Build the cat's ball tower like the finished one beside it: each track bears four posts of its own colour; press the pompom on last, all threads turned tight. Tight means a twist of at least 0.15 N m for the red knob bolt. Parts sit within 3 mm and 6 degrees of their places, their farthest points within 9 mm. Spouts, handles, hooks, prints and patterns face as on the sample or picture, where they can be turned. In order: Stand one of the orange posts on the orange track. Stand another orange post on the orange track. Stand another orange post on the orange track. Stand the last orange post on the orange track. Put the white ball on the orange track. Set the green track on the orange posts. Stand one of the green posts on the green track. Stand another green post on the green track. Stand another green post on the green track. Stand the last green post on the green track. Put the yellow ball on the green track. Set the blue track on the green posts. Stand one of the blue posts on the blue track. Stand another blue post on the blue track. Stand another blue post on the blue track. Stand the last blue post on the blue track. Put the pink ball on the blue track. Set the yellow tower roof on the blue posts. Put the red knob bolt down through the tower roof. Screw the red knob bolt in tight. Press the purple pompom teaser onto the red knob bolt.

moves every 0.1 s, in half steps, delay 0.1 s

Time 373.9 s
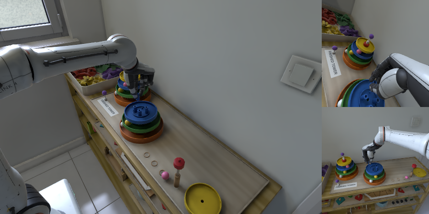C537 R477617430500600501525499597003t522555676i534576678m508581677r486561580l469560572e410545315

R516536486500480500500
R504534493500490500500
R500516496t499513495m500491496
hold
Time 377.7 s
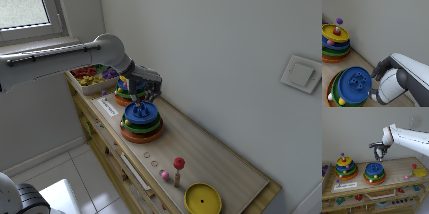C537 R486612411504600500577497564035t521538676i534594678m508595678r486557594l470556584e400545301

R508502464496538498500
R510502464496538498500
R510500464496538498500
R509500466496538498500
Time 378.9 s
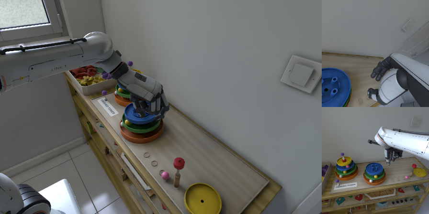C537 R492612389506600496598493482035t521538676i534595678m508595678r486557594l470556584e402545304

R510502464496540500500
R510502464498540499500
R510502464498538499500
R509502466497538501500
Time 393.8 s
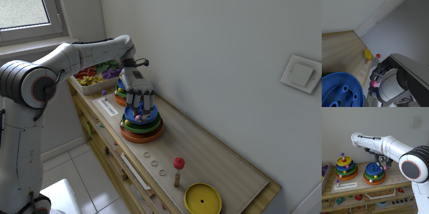C537 R479620401488593464567481428020t521545676i534585678m509587678r486561580l469559572e421556350

R471498550499466511500
R477516540500472509500
R487532520500482504500
R495534504501492503500
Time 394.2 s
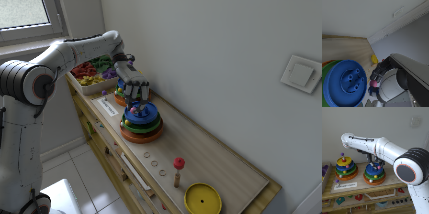C537 R474621411491591459582484446020t521545676i534585678m509587678r486561580l469559572e419557353

hold
hold
hold
hold
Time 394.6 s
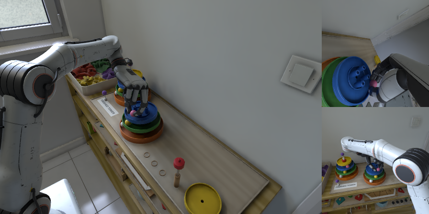C537 R473625411491591459584485447020t521545676i534585678m509587678r486561580l469559572e419557352

hold
hold
R502498496
hold
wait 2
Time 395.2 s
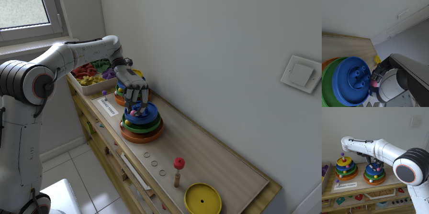C537 R474625411491591459583485447020t521545676i534585678m509587678r486561580l469559572e419557352

R502506496t500507499i499496499m500497499l500501500
R506512494t499505499i499497499m500498499
R506516494t499504499i499498499r500500501l501500501
R502514496t500504499r500499502l501499502
R499512497t500503499m500499499r500498503l501498503
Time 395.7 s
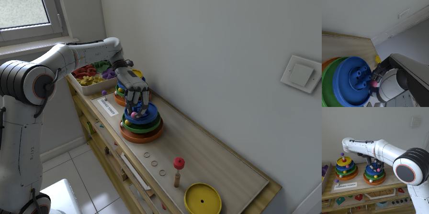C537 R474628410491591459583485447021t520544677i533585678m509587678r486561580l469559573e419557353

R499506497i500499500r500499503l501498503
R499502497m500499500r500499503l501499503
Rr500499503
Rt501502500l501500502
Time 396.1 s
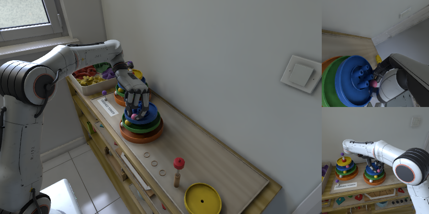C537 R474629410491591459583485447021t520544676i534585678m509588678r486559584l470557576e419557353

Rr500499502
Rr500500501l500500501
Rt500501500i500499500m500499500r500500499l500500499
Rt499500500i500501500m500501500
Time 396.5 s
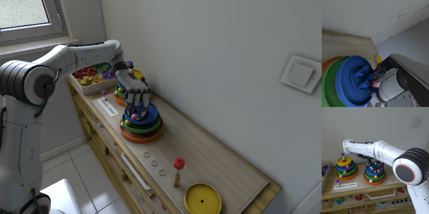C537 R474629410491591459583485447022t521543677i534585678m509588678r486558587l470557578e419557353

Rt499499500i500502500m500502500
Rt500498500i500503500m500503500
Rt500497499i500503500m500503500
Rt500496500i500507500m500504500r500500503l500500502
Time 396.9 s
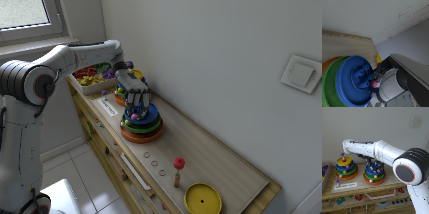C537 R474629410491591459583485447025t520542677i534587678m509590678r486558586l469557577e419557353

Rt501498500
Ri500503500r499501504l500500504
Rr499500503
Rr500500503l500500502
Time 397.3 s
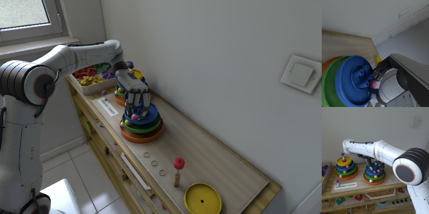C537 R474629410491591459583485447033t521539677i534594678m509593678r486559589l469557581e419557353

Rr500500502l501500502
R499494497r500499502
R499486497r500499502l501499502
R499476497
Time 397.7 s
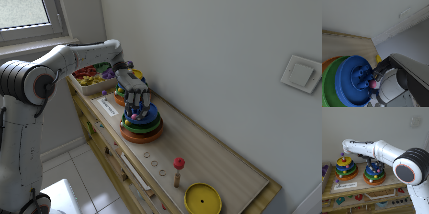C537 R474629410491591459584485447033t521539677i534593678m509594678r486558593l470557583e419557353

R499468497
R501466498
R501478498
hold
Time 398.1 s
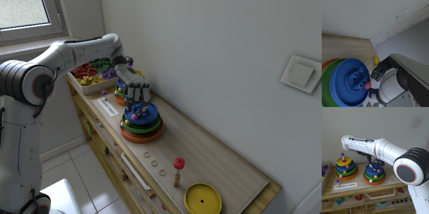C537 R474622411491591460583485447033t521539677i534593678m509594678r486557593l470556584e419556352

R500498496
hold
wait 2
R500476496t500495500i500505500m500505500
R506454489502498501500t500490500i500511500m500511500
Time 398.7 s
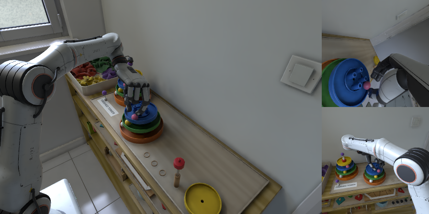C537 R474622410491591459583485447034t521539677i534594678m509594678r486557593l470556584e419556352

R521448470504486502500t500485500i500515500m500515500
R534458450504472505500t500484500i500516500m500516500
R542474439508466506500t500483500i500517500m500516500
R545488433509464505500t500483500i500517500m500517500
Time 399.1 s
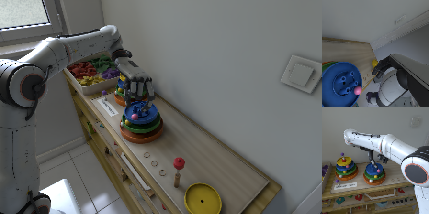C537 R479613405493591460589487456065t521523677i534610678m509610678r486557593l470556584e417552343

R548496432509464505500t500483500i500517500m500517500
R548498432509462505500t500483500i500516500m500517500
R548500432509464505500t500483500i500515500m500516500
R548500431510464503500i500510500
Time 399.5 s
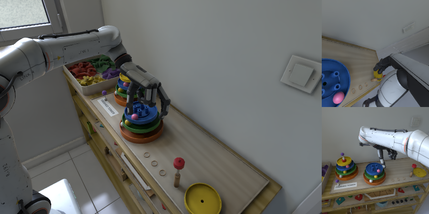C537 R491612389499593465599495485117t521497677i534636679m509636678r486557593l470556584e410545318

R548498431510464503500i500504499
R546498432510464503500
R548500431510462503500
R550500432509464505500
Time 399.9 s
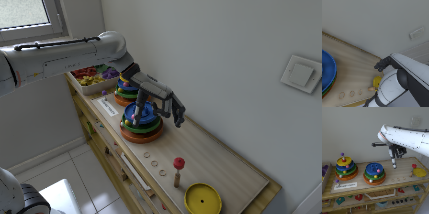C537 R500612377502595470600500508132t521490677i534642678m509643678r486557594l470556584e403545306

R550500432509464505500
R548500431510464503500
R548498432510466503500
R549498433510466503500
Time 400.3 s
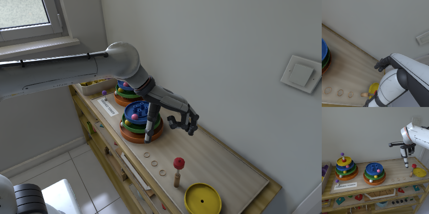C537 R512613361505597478592504539132t521490677i534643678m509643678r486557594l470556584e393546302

R548500435507468504500
R547500437507470504500
R548500435507468504500
R549500433507466504500
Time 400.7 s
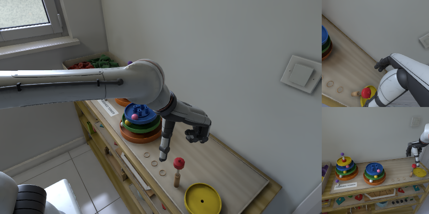C537 R522613348506599485579505561132t521490677i534643678m509643678r486557593l470556584e397545308

R547506437507466504500
R550514436507466504500
R546530440506464506500
R535550451506464506500
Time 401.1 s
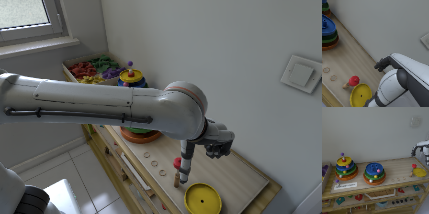C537 R531614337505600492563503577132t521490677i534643678m509643678r486557593l470556584e408545310

R524566468506464506500
R514578482505464507500
R506584492505472507500
R500588496503484504500
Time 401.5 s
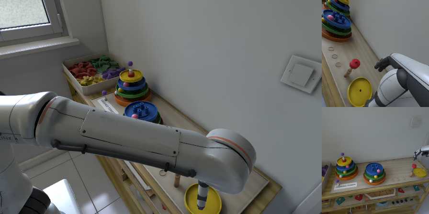C537 R537630329501600499537500593132t521490677i534643678m509643678r486557594l470556584e429548307

R498580499502492501500
R497564501
R497538501
R497514501
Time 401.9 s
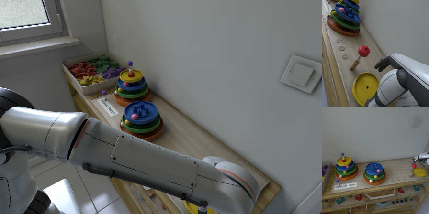C537 R537645329500600501532500595132t521490677i534643678m509643678r486557594l470556584e434549306

hold
hold
R498498499
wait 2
R497498501
